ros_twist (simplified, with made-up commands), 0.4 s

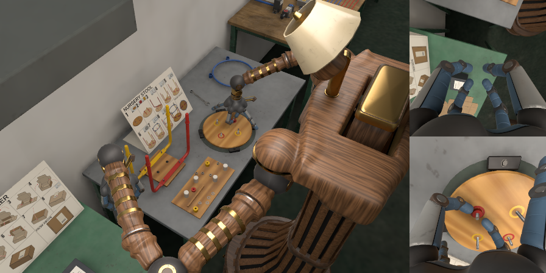R 560 -421 32, 0 0 -100, 1 100 0, 34, tips 0 -27 163, 145 0 158, 0 27 163, -142 0 160. L 539 484 389, 0 0 -100, -50 -87 0, 39, tips 0 30 179, 30 0 179, 0 -29 179, -29 0 179. Base. Camera -84 923 1579, 35 -56 -75, -84 -54 1

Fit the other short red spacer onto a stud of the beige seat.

right_twist: {linear: {x: -0.038, y: 0.160, z: 0.070}, angular: {x: 0.00, y: 0.00, z: -0.23}}
right_gripper: {position: 0.034}
right_thumb: {thumb_x: 0.000, thumb_y: 0.000, thumb_z: 0.000}
right_index: {index_x: 0.005, index_y: 0.000, index_z: -0.004}
right_middle: {middle_x: 0.000, middle_y: 0.000, middle_z: 0.000}
right_ring: {ring_x: -0.004, ring_y: 0.001, ring_z: -0.003}
left_twist: {linear: {x: -0.001, y: -0.001, z: 0.001}, angular: {x: 0.00, y: 0.00, z: 0.00}}
left_gripper: {position: 0.040}
left_thumb: {thumb_x: 0.000, thumb_y: 0.000, thumb_z: 0.000}
left_index: {index_x: 0.000, index_y: 0.000, index_z: 0.000}
left_middle: {middle_x: 0.000, middle_y: 0.000, middle_z: 0.000}
left_ring: {ring_x: 0.000, ring_y: 0.000, ring_z: 0.000}
cmd_vel: {linear: {x: 0.000, y: 0.000}, angular: {z: 0.000}}
